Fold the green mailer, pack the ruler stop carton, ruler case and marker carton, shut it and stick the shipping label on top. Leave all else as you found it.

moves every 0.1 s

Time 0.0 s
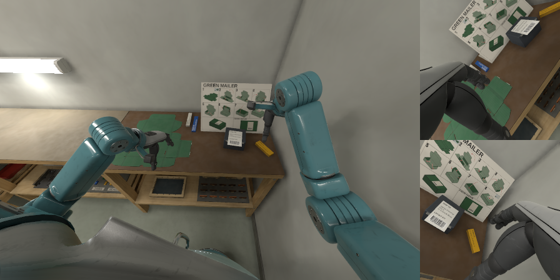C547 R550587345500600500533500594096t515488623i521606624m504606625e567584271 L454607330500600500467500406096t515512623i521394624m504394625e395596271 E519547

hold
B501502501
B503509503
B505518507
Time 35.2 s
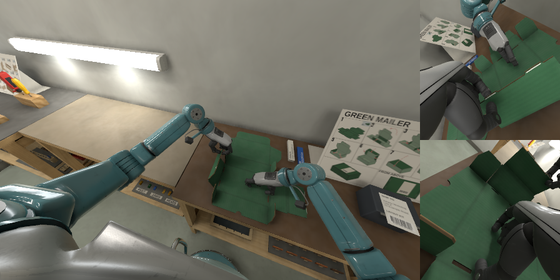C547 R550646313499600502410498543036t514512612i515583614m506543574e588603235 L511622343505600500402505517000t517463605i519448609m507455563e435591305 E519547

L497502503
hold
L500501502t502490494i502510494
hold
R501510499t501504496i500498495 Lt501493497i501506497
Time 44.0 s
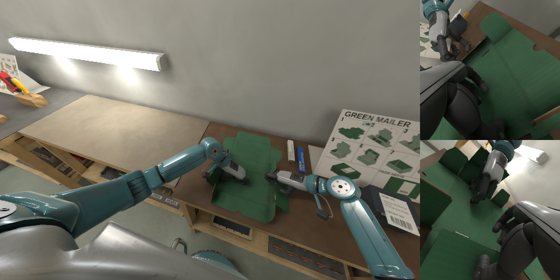C547 R566642314481597516426475562029t515516607i516577608m506543574e594604223 L525646321501600501403501524035t514487613i515418614m507456574e441601294 E519547

R498513502 Lt501499500
R499512501
R500510501t500499500 Li498493502
R501508501500500501500 Lt501499501
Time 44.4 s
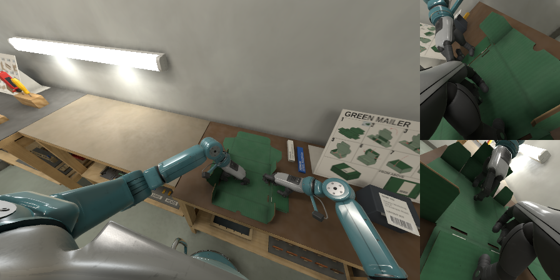C547 R565645314481597517426475562028t515517606i516577608m506543574e592605223 L525646321502600501403502524035t514487612i515418614m507456574e441601294 E519547

R502502501t501498500 Lt502499501
R503493500
R506485499498500498500t501497500 Lt503500501
R510482498495500494500 Li499492503
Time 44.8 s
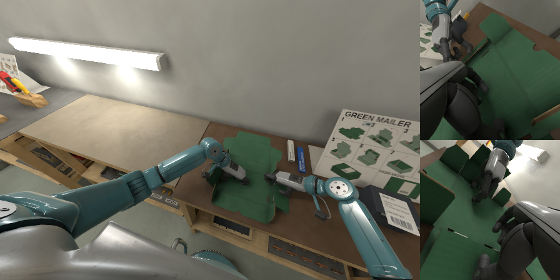C547 R566642314482597516426476563029t515516607i516577608m506543574e594604223 L525646321502600500403502524035t514487612i515418614m507456574e441601294 E519547

R515485497492500491500t501498500
R520489495490500489500 Lt503500501
R517493496493500491500 Li498491502
R508498498497500496500
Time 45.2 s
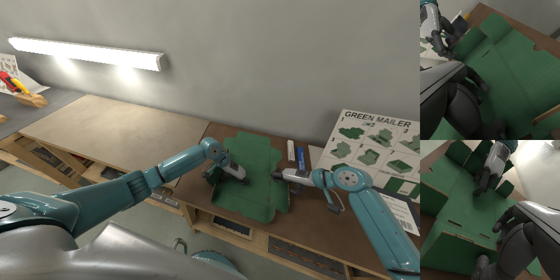C547 R573637311496600504424494564030t516515607i516577608m506543574e599599226 L525646321502600500403502524036t514488612i516418614m507456574e441601294 E519547

R502500500t500501500 Li498490502
Lt503500500
Ri500499500
R502502502498499498500i501495500 Li498489502
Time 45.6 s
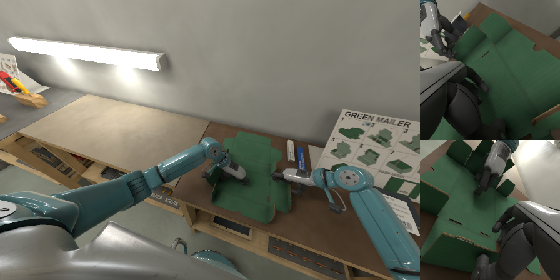C547 R574636311496600504424495564030t516516607i516577608m506543574e600599226 L525646321502600500403502524035t515488612i515418614m507456574e441601294 E519547

R504502504496497496500
R505501505496497496500i501495500
R506501504i500495500
R506500504t499499500i500495500
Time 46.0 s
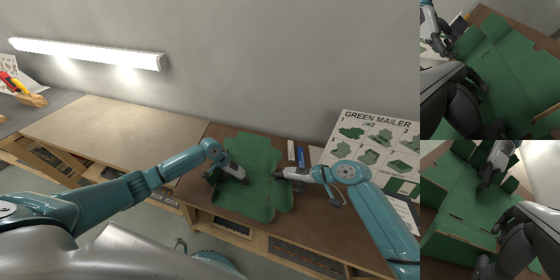C547 R576637312501600499422501562026t516516607i517571608m506543574e600597230 L525646321503600500403503524035t515487611i515418614m507456574e441601294 E519547

R506500505i500495500 Li497488502
R506499506i501495500 Lt502501501
R506499505i501495500
R506499505i500495500
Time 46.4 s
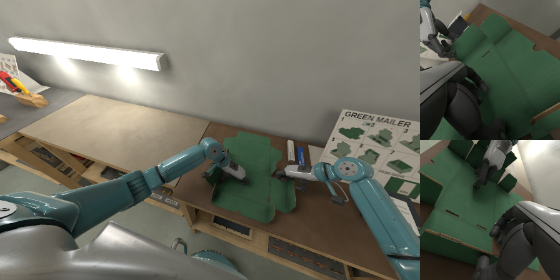C547 R578636314501600499422501562024t515515607i518565608m506543574e601596232 L525646321503600500403503524035t515487611i515418614m507456574e441601294 E519547

R506499505i500495500 Li498487502
R506500506i500495500
R507500506i501495500
R506500505i501495500 Lt501502501
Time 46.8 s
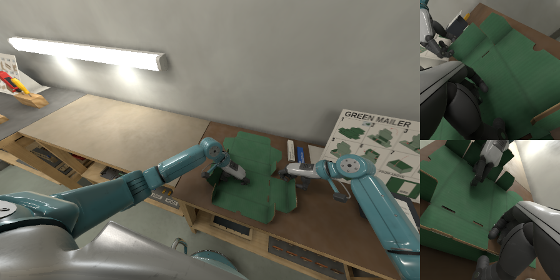C547 R580635315501600499422501562022t515515607i518560608m506543574e601595233 L525646321503600500403502524036t515487611i515417614m507456574e441601294 E519547

R506501505i501495500
R506501505i500495500
R506501505i500495500 Lt500502501
R505501503t501501500i500499500
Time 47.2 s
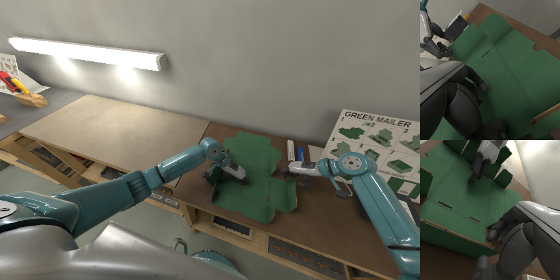C547 R582635317501600499422501562019t515515607i519554608m506543574e601594235 L525646321503600500403502524036t515487611i515417614m507456574e441601294 E519547

Rt501505499i501497498m500500499
R502501500t501503499i501497499m500500501 Li499488502
Rt500504499i500497500 Lt500502501
Rt501505500m500500501
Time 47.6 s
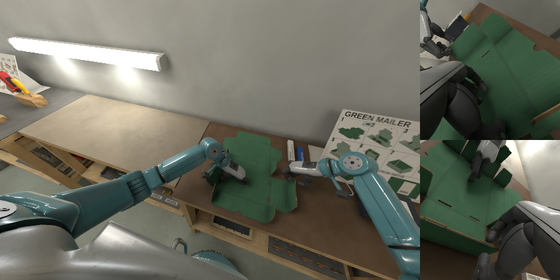C547 R583635317501600499422501562014t516519606i520551607m506543574e601594235 L525646321503600500403502524036t515487611i515417614m507456574e441601294 E519547

hold
Rt501504500
Rt500505500 Lt499503501
Rt500505500
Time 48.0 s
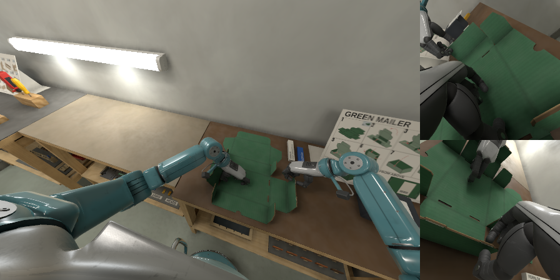C547 R583635317501600499422501562008t517524607i519551608m506543574e601594235 L525646321503600500403502524036t515487611i515417614m507456574e441601294 E519547

Rt500505500 Li499489502
Rt501505500
Rt500505500
Rt500505500
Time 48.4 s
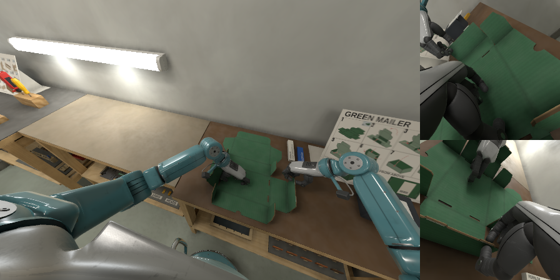C547 R583635317501600499422501562002t517530607i519551608m506543574e601594235 L525646321502600500403502524036t515488611i515417614m507456574e441601294 E519547

Rt500505500
Rt500506500 Lt498503500
Rt500506500
Rt500502499i500498499
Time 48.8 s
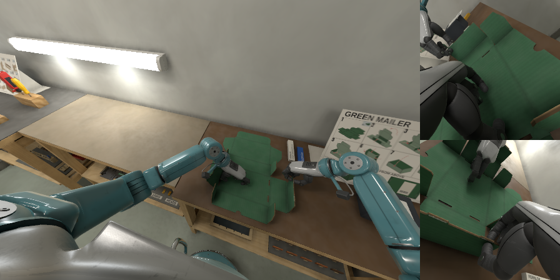C547 R583635317501600499422501562000t517536607i519552608m506543574e601594235 L525646321503600500403503524037t514488611i515417614m507456574e441602294 E519547

Rt501505496i501494496m500500498 Lt499501500
Rt501508494i502490493m500500497 Lt499501501
Rt501509494i502490493m500500497
Rt501510494i502490493m500500497 Lt500501501
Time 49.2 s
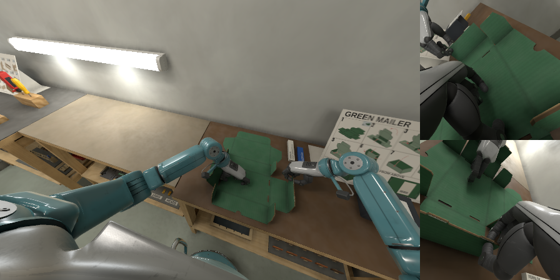C547 R583635317501600499422501562000t517536606i520551608m506543572e601594235 L525646321503600500403503524037t514488611i515417614m507456574e441602294 E519547

R503499500m500500497 Lt500501500i500489503
R506496499501499501500t502510495m500500497
R505491499501497502500m500500497
R500486501501495502500
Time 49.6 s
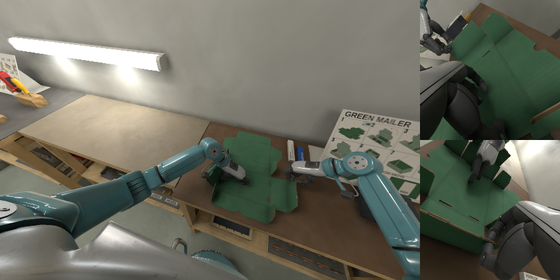C547 R584633316499600501420499560000t517536606i520551608m506543568e602594234 L525646321503600500403503524037t514488611i515417614m507456574e441602294 E519547

R494483504501494502500m500500497
R490482505502494503500 Lt500501501i499490503
R486482507502494503500m500500497
R481483508501495502500
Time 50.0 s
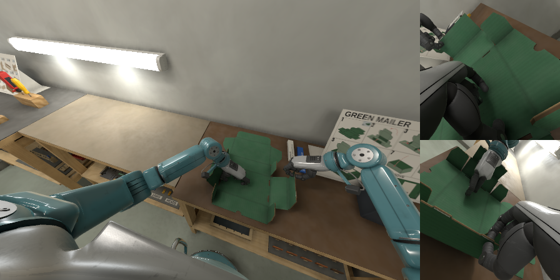C547 R580626318496600503415495553000t517536606i520551608m506543565e602592238 L525646321503600500403503524037t514488611i515417614m507456574e440602294 E519547

R477486510500497501500 Lt501501500
R474489511499499500500i502490493m500501498
R472493512499500499500 Li499490502
R470498512499500498500
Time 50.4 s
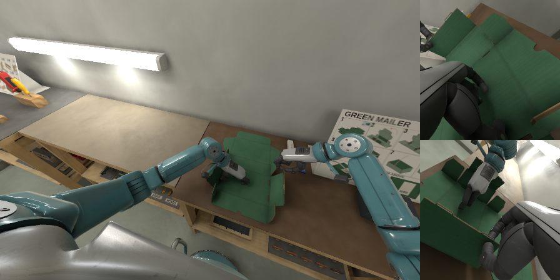C547 R569621322496600502414496550000t517536606i519551609m506544563e599591244 L525646321503600500403503524037t514489611i515417614m507456574e440602294 E519547

R470503512
R470507512499500499500
R472512512499500499500
R474515511500501499500 Li499490502
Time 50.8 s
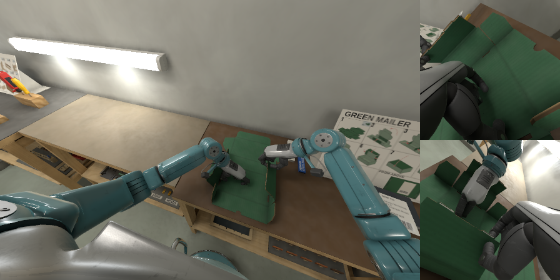C547 R556623327499600500413499550000t517536604i518553610m506544563e592592250 L525646321503600500403503524037t514489611i515417614m507456574e441602294 E519547

R479516510500501499500t502508498i503486489m500501500 Lt501501501
R484515508
R497507503t502509498i503487490
R514494497501500502500 Lt501501500
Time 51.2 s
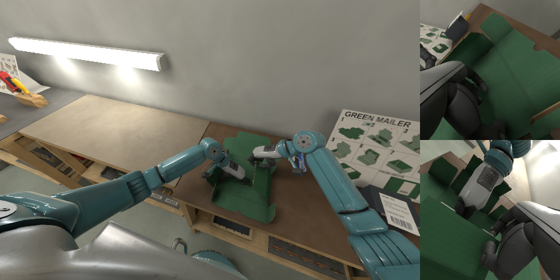C547 R550627329501600500413501550000t517537603i519555611m506545563e588593253 L526646321503600500403503524037t514488611i515416614m507456574e441602294 E519547

R528486492
R535486490501500503500i503486490 Lt501502500
R536490489 Lt501501500i499491502
R534495490501500502500
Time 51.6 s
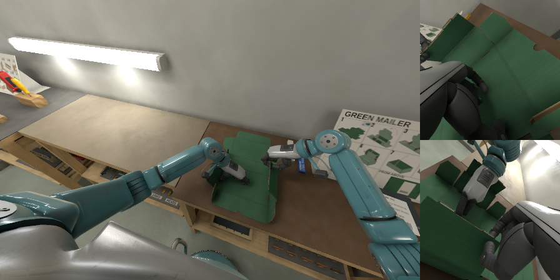C547 R562621325498600502413497550000t517537604i519553610m506545563e596592247 L525646321503600500403503524038t515489611i515417614m507456574e441602294 E519547

R530500491501501502500
R526504493501501502500
R519505495500500502500i502490493
Li499491503
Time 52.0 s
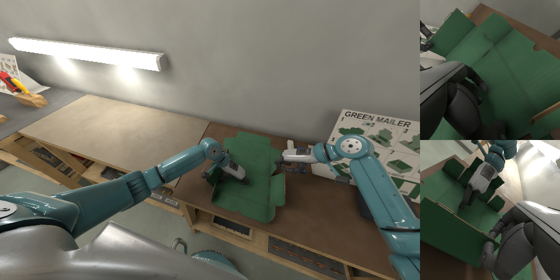C547 R572621321496600503414495550000t517536605i519551609m506545563e600591242 L525646321503600500403503524038t515489611i515417614m507456574e440602294 E519547

Rt501511495
hold
hold
Rt501505497i501495497 L498502499t502505505i500485508
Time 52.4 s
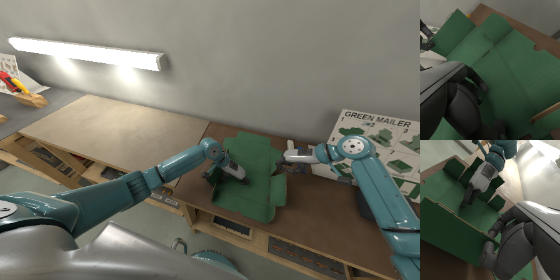C547 R572622321495600503414495550000t517537605i520551609m506545563e600591242 L525646321503600500403503524038t515489611i515416615m507456574e441602294 E519547

R502499501t500499500i500499500 L499494499t503510511i500482511
R503490500i500501500 L503493500500501504500t500515512i501482508
R503480499t500498500i500502500 L505495502t496516508i503491502
R502472499t500498500i500503500 L505495502501502503500t497514502i503497499
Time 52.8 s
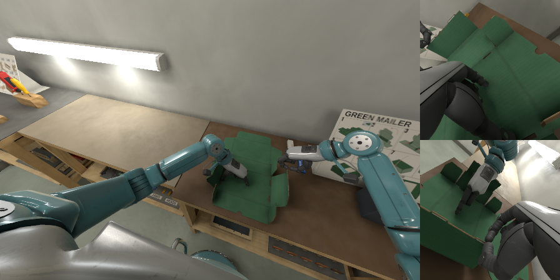C547 R573616320495600503414494550000t517535605i520553609m506545563e601590242 L526643321499600500403499525066t515507624i516397624m507456574e441600295 E519547

R499471497t500496500i499505500m500499502 L506495502501502502500t501507500i501498499
R491479483499498498500t499491501i498512500m500499505 L506495502501502502500t501504499i499498499
R484489467498497496500t499487502i497516499m500498507e504506485 L506495502500502502500t501501500
R480499458497497495500t498484504i497518499m500499507 L506496502500502502500
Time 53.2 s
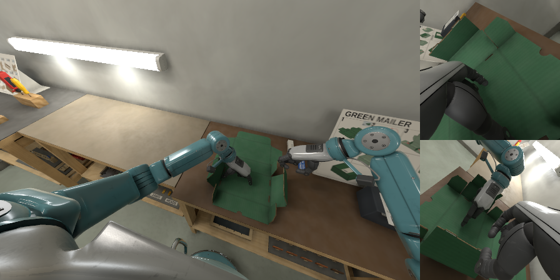C547 R568608311499600501412499548015t517525607i518566609m506543568e604589240 L528641322497600501404496528072t515512623i516395623m507456574e445598297 E519547

R479505457497497495500i497515499m500500506 L506498502501502502500
R480512458497496495500t499492501m500500505 L506499502501502502500
R481517460497496495500t499498498 L506498502500502501500
R481523462497496495500
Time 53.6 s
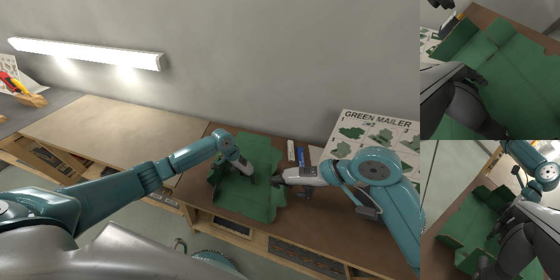C547 R560613293507600498410508543030t515515608i516578608m506543574e605593229 L531640323494600501405494531072t515512623i516394623m507456574e449597299 E519547

R483529466497496495500t500501498
R486536474497496495500
R489539482497497495500t501500500 L501501501
R493532491497498497500 L501506501
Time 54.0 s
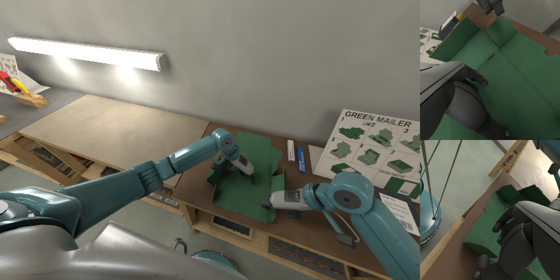C547 R555628283515599494409516538029t516516607i516578608m506543574e603597221 L531640323495600501405494531072t515512623i516394623m507456574e449596299 E519547

R497522497498498498500 L500510500
R499511500 L499512500
L500512500
L500513500
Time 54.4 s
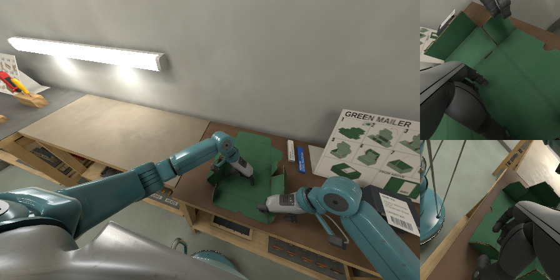C547 R554632283516598493409518537030t516516607i516578608m506543574e602598220 L532644323496600501405496531071t515512623i516395624m507456574e450597299 E519547

L499517499
L499517499501500503500i499499500
hold
hold
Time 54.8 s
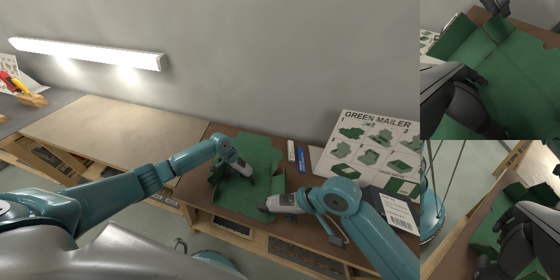C547 R555632283516598493409518537030t516516607i516578608m506543574e602598220 L532644323499600501405499531072t515513623i516395624m507456574e450598298 E519547

hold
R504514500t500502500i500498500e497504493 Li499499499
R507527500t501505500i501496500
R505529501
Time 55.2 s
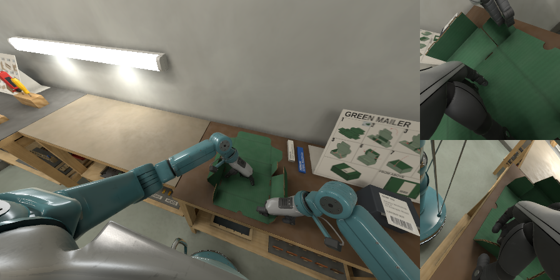C547 R556639283516598493409518537026t516519607i516576608m506543574e601599218 L532644323500600501405499532073t515513623i516395623m507456574e450598298 E519547

R501523501t501505500i501495500
R499517502i500495500 Li499501500
R499512502i500495500 Li499503500
R499507502i500495500 Li499504501
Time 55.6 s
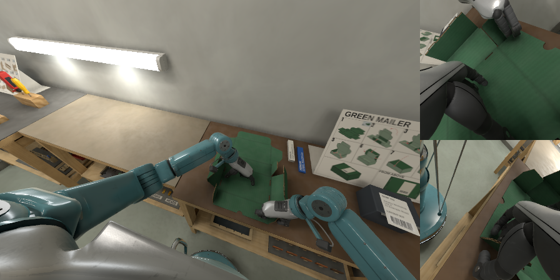C547 R555646283516598493409518537019t517522607i517570608m506543574e600601216 L532644323500600501405499532073t515513623i515395623m507456574e449598298 E519547

R499503502t500501500i501495500 Li499506502
R499501502t500503500i501495500 Li499509503
R499500502t500504500i501495500 Lt499498501i499510503
R500500502t500504500i500495500 Li499511503
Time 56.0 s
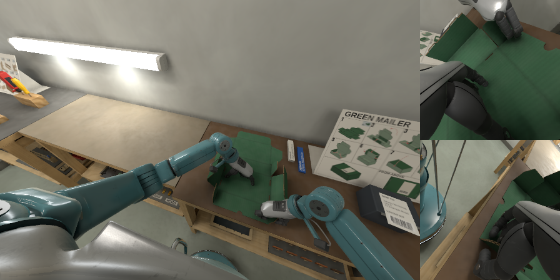C547 R554646284516598493409518537013t517525607i518564608m506543574e599601217 L532644323500600501405500532073t515514622i515397624m507456574e449598298 E519547

R500500503t500504499i500495500 Lt500497501i500512503
R500500502t501503499i501495500 Lt500496501i500513503
Rt501503500i501495500 Li500513503
Rt501503500i501495500
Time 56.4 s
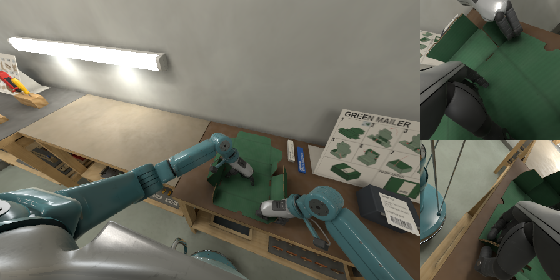C547 R554646284516598493409518537006t518530607i519558608m506543574e599601217 L532644323500600501405500532070t515513623i515398625m507456574e450598298 E519547

R501499501t500504500i500495500 Lt500497501
Rt500504500i500495500
Rt500504500i501495500
R500500501t500504500
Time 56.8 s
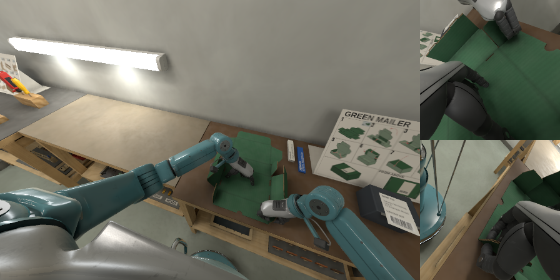C547 R554645284516598493409517537000t518534607i519553609m506543574e599601217 L533644323500600501405500532070t515512623i515398625m507456574e450598298 E519547

R500500502t500504499i500497499
R501498502t500502499i500497498
R502495503t501506496i501492495m500500498
R502493505t501511493i503487491m500500497
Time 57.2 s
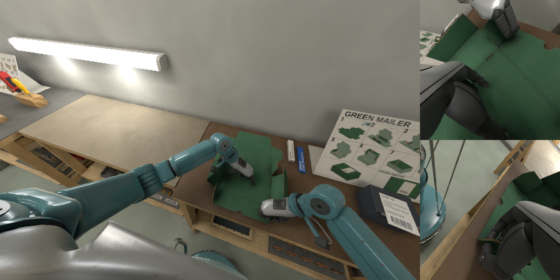C547 R554644284516598493409517537000t518536606i519552609m506543573e599601218 L533644323500600501405500532070t515512623i515398625m507456574e450598298 E519547

R503492506t501513492i503486490m500500497
R504490509t502514492i504485489m500500497
R505489511m500500497
R505488513500500498500i503486490m500500497 Lt501498501
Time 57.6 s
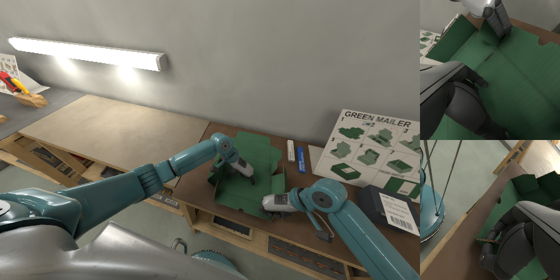C547 R555641287516598493409518536000t517536607i519551608m506544570e599600221 L533644323500600501405500531070t515512623i514398624m507456574e450598298 E519547

R505488514499500496500m500500497
R505487515499501495500 Li502512503
R505489516499501495500 Li503513503
R505492517498500495500t502515490m500500497 Lt500499500
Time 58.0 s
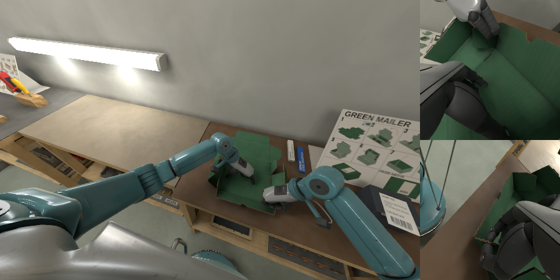C547 R557637293523597491410525536000t518535607i519550608m506544568e599599228 L533644323500600501405499531069t516511623i513397624m507456574e450598298 E519547

R505494517498500495500 Li504513503
R506497518499500495500
R506499518499501496500m500500497 Li505513503
R506502517 Lt499500500
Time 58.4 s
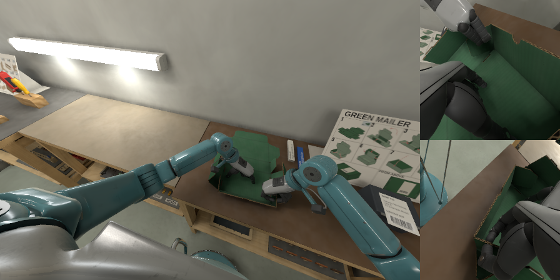C547 R559636298528595488412530536000t517534607i520550607m507545564e597597235 L533644324500600502405499530070t516511623i511396623m507456574e450598298 E519547

R505503515 Li507514504
R502501508i502489493 Lt499500499
R499499500 Lt499500499i509513504
R497498493500500501500
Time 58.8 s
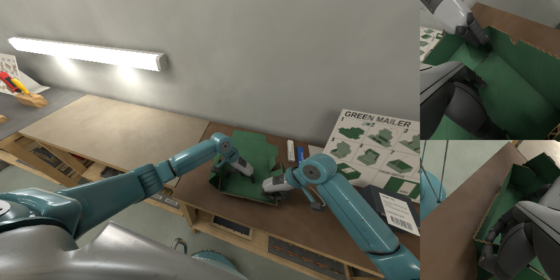C547 R560636299528595489412530536000t517534607i520550607m507544563e597597236 L533644324500600502404499529070t516511622i511397624m507456574e449598298 E519547

R495498487501500502500 Lt499498500i510513504
R494499484502500504500 Lt499497501i510514504
R495499485501500504500 Lt499496501i509514504
R498499491500500503500 Lt499495501
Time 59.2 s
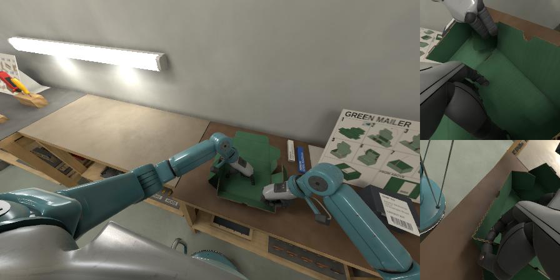C547 R557636293523597491410524537000t518535608i520550608m507545563e599598230 L533644323500600501404500530070t516511623i518396624m507456574e449598298 E519547

hold
Li504514503
hold
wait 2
Lt498497501i503514504
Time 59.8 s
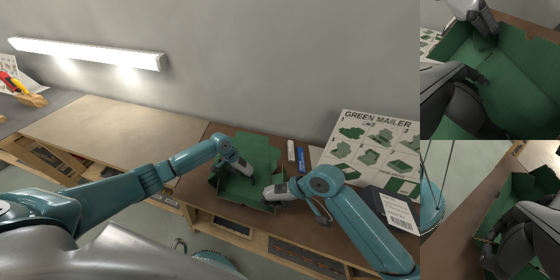C547 R557636293522597491410524536000t518535608i520550608m507545563e599598228 L533644324500600501405500530068t516509623i519396624m507456574e450598298 E519547

hold
Li502514503
R500501500t502513492i502490493
Rt501505497i501496498 Li501513502
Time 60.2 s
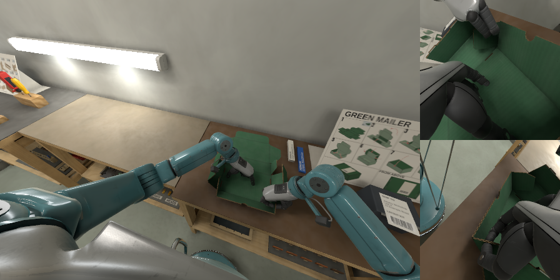C547 R557637293522597491410524536000t518535608i519550608m507545562e599599229 L533644323500600501405500530068t515509623i518397625m507456574e450598298 E519547

Rt500499500i500501500 Lt499498500i501513503
Ri500501501 Li501514503
Rt500498500i500503501 Li500513503
Rt500498499i499503501
